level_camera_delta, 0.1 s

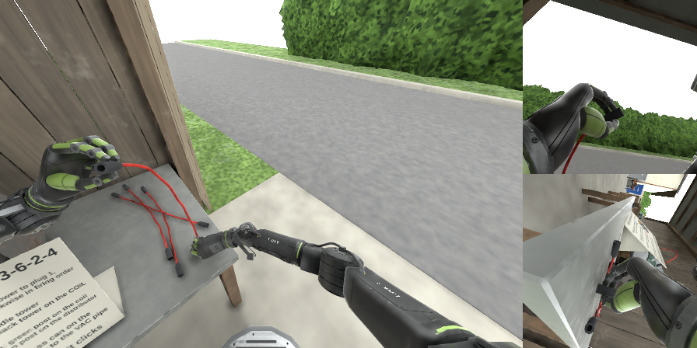R -237 650 334, -68 47 56, -65 -2 -76, 16, tips 15 29 125, 24 60 125, 6 61 125, -10 41 61, -21 40 56. L -262 188 232, 100 -2 -8, -2 86 -50, 14, tips 15 -32 124, 24 -61 125, 7 -61 125, -10 -43 56, -22 -42 51. Base. Head 0 41. Camera 675, 0 66 75, 100 0 0

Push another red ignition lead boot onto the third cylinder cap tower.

R501497500500500500484t503522493i498490497m499489495r499500499l500500499 L501501500500500500486t503472488i498513495m499511495r500500500l501501501 B500500500
